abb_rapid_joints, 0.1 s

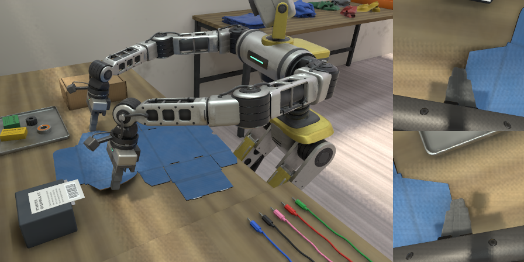R joints 86 23 -91 54 80 -73 32, 641 -191 14, 26 -1 -96, 0 -100 1, 0. L joints 93 21 -101 55 88 -72 36, 639 174 35, 26 2 -96, 1 -100 -2, 0. Torso joints 281. Base. Camera 731 882 607, -36 -78 -51, -91 41 1
T_ROB_R: MoveAbsJ [86.3,23.2,-91.1,54.3,80.3,-73.2,32.5], vmax, fine, tool0;
T_ROB_R: g_MoveTo 0.0;
T_ROB_L: MoveAbsJ [93.0,21.1,-101.0,55.1,88.3,-71.5,36.0], vmax, fine, tool0;
T_ROB_L: g_MoveTo 0.0;
Set_torso [281.0];
Set_base [0.0,0.0,0.0];

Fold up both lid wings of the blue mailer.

T_ROB_R: MoveAbsJ [86.0,22.9,-91.0,54.1,80.6,-72.9,32.3], vmax, fine, tool0;
T_ROB_R: g_MoveTo 0.2;
T_ROB_L: MoveAbsJ [94.3,20.1,-99.9,55.1,89.2,-73.1,36.3], vmax, fine, tool0;
